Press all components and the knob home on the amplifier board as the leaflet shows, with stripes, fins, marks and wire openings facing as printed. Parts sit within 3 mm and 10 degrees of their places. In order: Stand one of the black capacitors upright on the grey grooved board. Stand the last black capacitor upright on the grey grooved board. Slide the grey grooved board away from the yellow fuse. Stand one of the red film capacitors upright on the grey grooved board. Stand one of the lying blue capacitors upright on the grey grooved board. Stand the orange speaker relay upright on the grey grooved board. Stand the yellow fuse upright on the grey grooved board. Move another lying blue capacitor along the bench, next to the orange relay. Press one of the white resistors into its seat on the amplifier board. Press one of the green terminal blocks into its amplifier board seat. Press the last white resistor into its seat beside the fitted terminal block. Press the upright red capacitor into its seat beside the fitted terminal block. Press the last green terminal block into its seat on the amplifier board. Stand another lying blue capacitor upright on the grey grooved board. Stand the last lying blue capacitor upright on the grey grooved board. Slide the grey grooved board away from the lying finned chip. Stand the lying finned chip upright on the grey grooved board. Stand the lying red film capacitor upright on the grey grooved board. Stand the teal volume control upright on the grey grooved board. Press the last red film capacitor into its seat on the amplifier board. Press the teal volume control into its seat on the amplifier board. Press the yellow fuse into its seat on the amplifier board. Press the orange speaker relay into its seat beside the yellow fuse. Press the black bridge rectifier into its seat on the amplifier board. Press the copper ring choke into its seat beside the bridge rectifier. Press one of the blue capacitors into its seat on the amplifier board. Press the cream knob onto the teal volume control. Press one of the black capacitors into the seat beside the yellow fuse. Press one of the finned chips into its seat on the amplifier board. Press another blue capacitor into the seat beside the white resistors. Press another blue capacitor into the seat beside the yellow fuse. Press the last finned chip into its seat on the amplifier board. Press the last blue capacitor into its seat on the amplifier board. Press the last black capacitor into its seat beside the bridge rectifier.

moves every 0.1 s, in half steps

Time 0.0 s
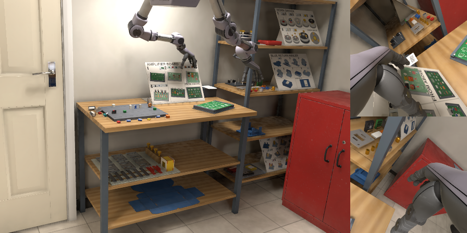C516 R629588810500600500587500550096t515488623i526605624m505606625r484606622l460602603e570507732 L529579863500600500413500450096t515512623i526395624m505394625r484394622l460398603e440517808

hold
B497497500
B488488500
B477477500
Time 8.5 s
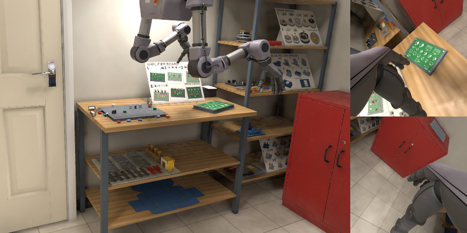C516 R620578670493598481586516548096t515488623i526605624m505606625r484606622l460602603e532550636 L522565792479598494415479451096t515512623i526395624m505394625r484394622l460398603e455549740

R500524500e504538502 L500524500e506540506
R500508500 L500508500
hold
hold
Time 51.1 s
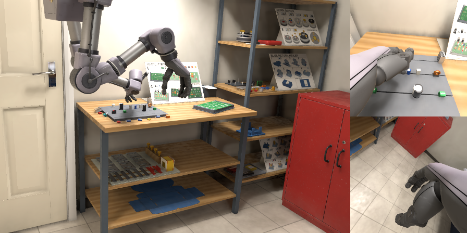C516 R502569583485598485585521548060t515509625i524584626m505584625r486585622l464584610e424554552 L457615751546579541574492434001t554407586i529370610m505411626r484392619l460397600e392555666

Lt484511505r503549442l510552452
Lt490505500i499506503m500503479l503516460
Lt497504501m500500493r500500489
Lt498502501m500499495r500499494l500500495
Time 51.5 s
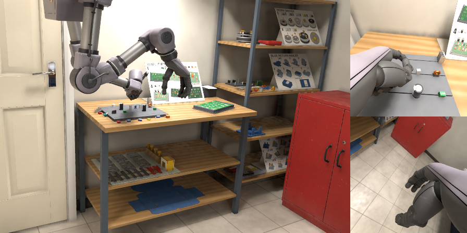C516 R502569583485598485585521548060t515509625i524584626m505584625r486585622l464584610e424554552 L457615751546579541574492434000t534420593i527389621m505461568r489464563l473464556e392555666

L500492500m500499496
L502478499497498499500l500500499
L509476483485488498500
L524490458462470495500
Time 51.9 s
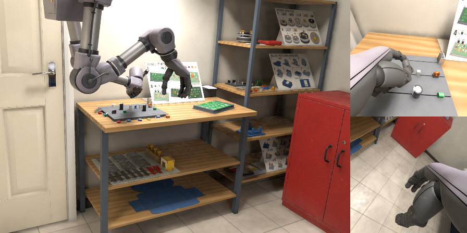C516 R502569583485598485585521548060t515509625i524584626m505584625r486585622l464584610e424554552 L457612749545580539576488437000t533421594i526390621m505460564r489463559l473464554e393555665

L546506424440460494500
L567516393425460496500
L573518380425468498500
L566514388433478500500
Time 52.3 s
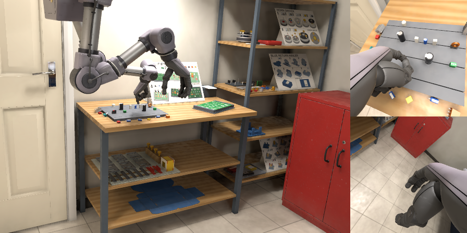C516 R502569583485598485585521548060t515509625i524584626m505584625r486585622l464584610e424554552 L469615729542590511588462470000t533421594i526390621m505460564r489463559l473464554e409551665

L547514419453490503500
L524518458474496504500
L505518485
hold
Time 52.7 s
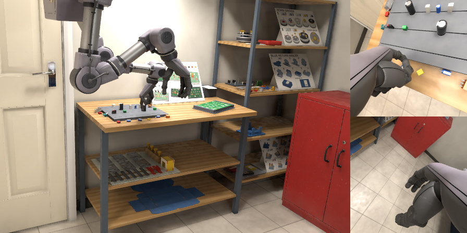C516 R502569583485598485585521548060t515509625i524584626m505584625r486585622l464584610e424554552 L475618718541591493589458484000t533421594i526390621m505460564r489463559l473464554e416547667

L500502500499500498500
hold
hold
L503522501
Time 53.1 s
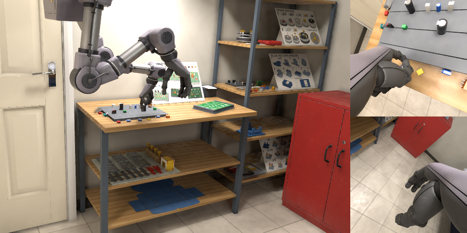C516 R502569583485598485585521548060t515509625i524584626m505584625r486585622l464584610e424554552 L475619718542591493589458484000t533421594i526390621m505460564r489463559l473464554e416548667

L503544501
L503550501
L500542500
L500528500
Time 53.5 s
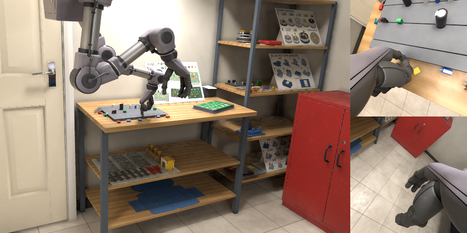C516 R502569583485598485585521548060t515509625i524584626m505584625r486585622l464584610e424554552 L476628718542591493589458484000t533421594i526390621m505460564r489463559l473464554e418546669

L500516500
L499506505
L494504513
L494500517
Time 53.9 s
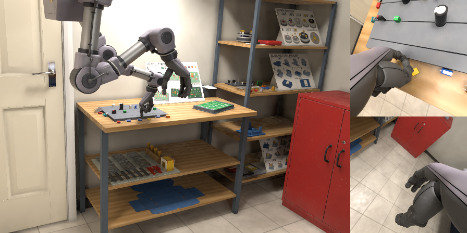C516 R502569583485598485585521548060t515509625i524584626m505584625r486585622l464584610e424554552 L475630719542591492589458484000t533421594i526391622m505460564r489463559l473464554e419546671

L493498520
L493500520
L493500520
L495500519i500498499
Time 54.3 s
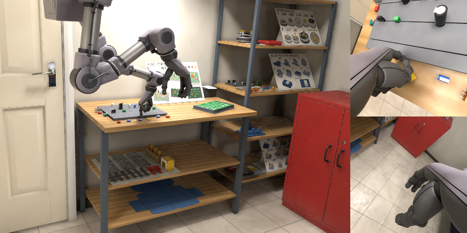C516 R502569583485598485585521548060t515509625i524584626m505584625r486585622l464584610e424554552 L474630723542591493589458485000t533421594i526391622m505460564r489463559l473464554e419545673

L495500519500502500500
L495500519
L495500519
L495500519i500498500
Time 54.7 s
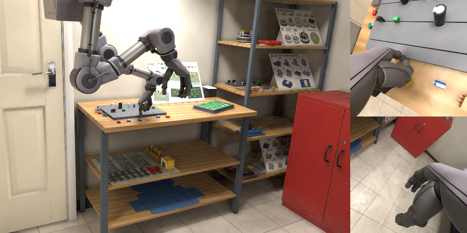C516 R502569583485598485585521548060t515509625i524584626m505584625r486585622l464584610e424554552 L473630726542591492589458484000t533421594i526390621m505460564r489463559l473464554e419545676

L494500517
hold
L498498504i500498499
L501498497i500497499
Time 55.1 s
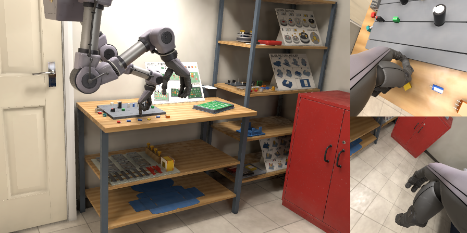C516 R502569583485598485585521548060t515509625i524584626m505584625r486585622l464584610e424554552 L472630728542591492589458484000t533421594i526390622m505460564r489463559l473464554e419544678

L501494495
L501480495i500498499
L502464496i500501500
L501446497i500502500
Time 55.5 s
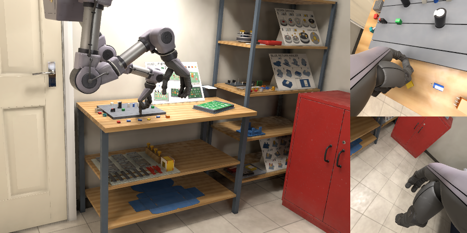C516 R502569583485598485585521548060t515509625i524584626m505584625r486585622l464584610e424554552 L473626728542591492589458484000t533421594i527388621m505460564r489463559l473464554e417546676

L502436499
L500436500i500501500
L500442500
L501466497
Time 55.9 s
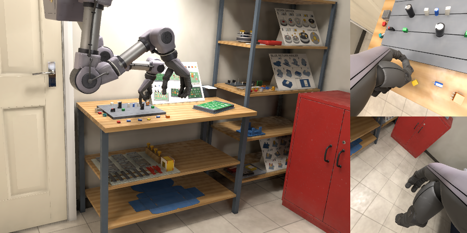C516 R502569583485598485585521548060t515509625i524584626m505584625r486585622l464584610e424554552 L473614728542591493589458484000t533421594i526390621m505460564r489463559l473464554e414547674

L502488499
hold
hold
L500500500
Lt500507508i500501501m500500501
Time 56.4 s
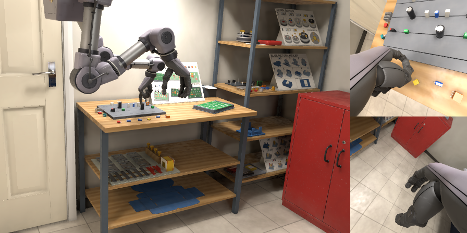C516 R502569583485598485585521548060t515509625i524584626m505584625r486585622l464584610e424554552 L473611727542591492589458484000t533421594i526390621m505460564r489463559l473464554e414547673

Lt497528524i500503502m500499503r500499501
Lt490564531i499504503m500499505r500499504l500499502
Lt487572522i499505503m500497508r500499504l500499504
Lt486560506m500498507r500499505
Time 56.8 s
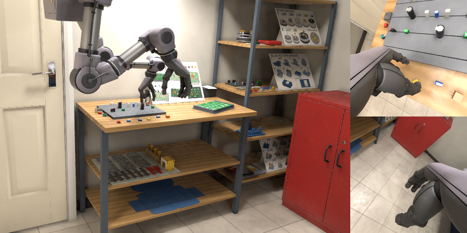C516 R502569583485598485585521548060t515509625i524584626m505584625r486585622l464584610e424554552 L473611727542591492589458484023t527464624i526392623m505459568r489462561l473464555e414547673

Li500502501m500498505r500498504l500499503
Lt495516496
hold
L500498500t499497500i500502500
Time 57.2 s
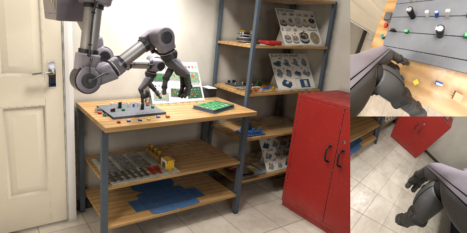C516 R502569583485598485585521548060t515509625i524584626m505584625r486585622l464584610e424554552 L473611727542591492589458484070t516511623i526395625m505457574r489460566l473462559e414547673

L496492500t499491501i499505501
L488490500503500501500t499489501i499507501
L469506502507498503500t500490499i499507500
L451524504511498503500t500497499i500496499
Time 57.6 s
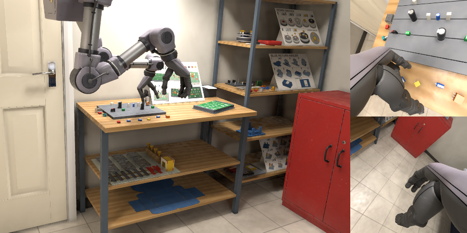C516 R502569583485598485585521548060t515509625i524584626m505584625r486585622l464584610e424554552 L470611728541591494589459483053t515499624i525406628m505457574r489460566l473462559e412549672

L424544506516500504500t500511499i501491498
L407554504521502504500t500506501i500496499
L387558502525504506500t500493497i499505499
L369560499527506507500t500487496i499508500
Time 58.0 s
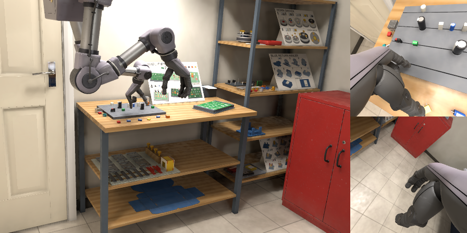C516 R502569583485598485585521548060t515509625i524584626m505584625r486585622l464584610e424554552 L451621729538592506591465477057t515502624i525403627m505457574r489460566l473462559e396554666

L360552495527510507500t500489493i499506499
L354542489527514507500t500492490i499506496
L353528483527520507500t500491488i499508492
L350518475527524507500t500490491i499509488
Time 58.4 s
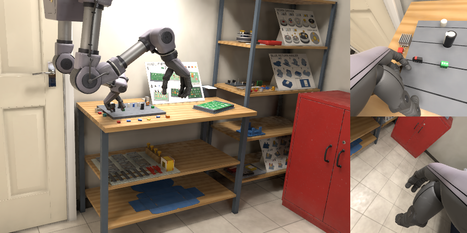C516 R502569583485598485585521548060t515509625i524584626m505584625r486585622l464584610e424554552 L425629727534592519590474464040t515489615i524412624m505457574r489460566l473462559e370555655

L353504464525528506500t500490495i499509487
L357492455521534508500t500491499i499509492
L362478445518540508500i499509496
L379470437512542504500i499509499
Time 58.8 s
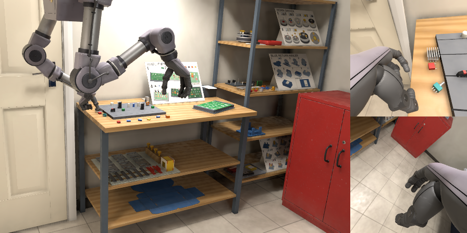C516 R502569583484598485585521548060t515509625i524584626m505584625r486585622l464584610e424554552 L391628717534590527578488438020t515476608i523426610m505457574r489460566l473462559e340544642

L401466436507538503500i499505500
L417466438502536503500i500503500
L442470449499528503500
L459476459498522501500t501502499i500503499
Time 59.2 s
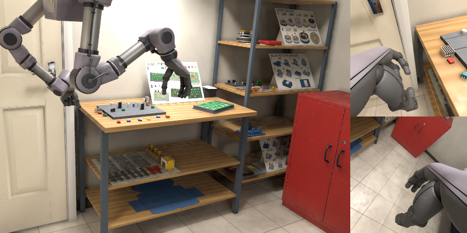C516 R502569583484598485585521548060t515509625i524584626m505584625r486585622l464584610e424554552 L374621704538591519560492420016t515475609i523432610m505457574r489460566l473462559e321527635

L479488477t501498499i500506498m500500498r500500498l500500499
L492496491500504500500t500501500i500501500m500499500r500500501l500500501
Lt500499501i500498501m500500501r500500501l500500501
Lm500500501r500500501
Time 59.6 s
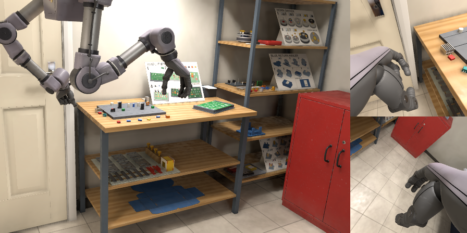C516 R502569583485598485585521548060t515509625i524584626m505584625r486585622l464584610e424554552 L371620701538591517556492417015t516475608i523434609m505456574r489460566l473462560e318523634

hold
B506496500
B517489500
B529481500
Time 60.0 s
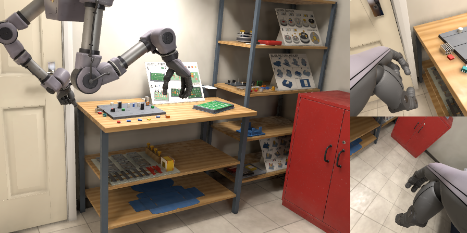C516 R505569583484598485585521548060t515509625i524584626m505584625r486585622l464584610e427554552 L373620700538591517556492417015t516474609i523433610m505456574r489460566l473462560e321523634

B540474500
B548468500
B552465501
B553465501
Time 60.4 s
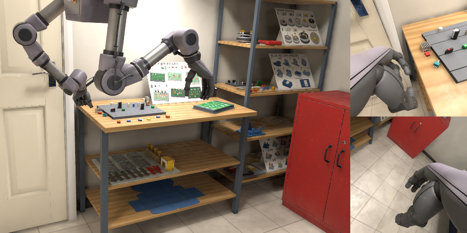C516 R528569581485598485585521548060t515509625i524584626m505584625r486585622l464584610e450554550 L397620699539591517556492417015t516474609i523433610m505456574r489460566l473462560e343523632

L498500501 B550466500
B545470500
B538475500
B527482500
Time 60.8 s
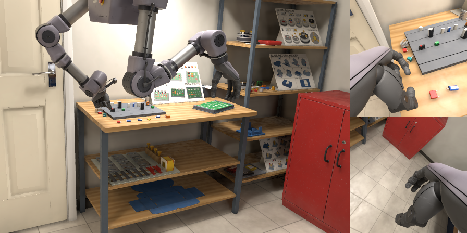C516 R549569580485598485585521549060t515509625i524584626m505584625r486585622l464584610e473554549 L418620697539591517556492418015t516474609i523433610m505456574r489460566l473462560e366524631

B516489500
hold
hold
hold
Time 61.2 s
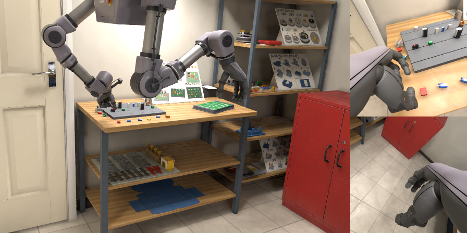C516 R556569579485598485585521549060t515509625i524584626m505584625r486585622l464584610e478554548 L425620697538591517556492418015t516474609i523433610m505456574r489460566l473462560e371524630

hold
hold
hold
L500514500
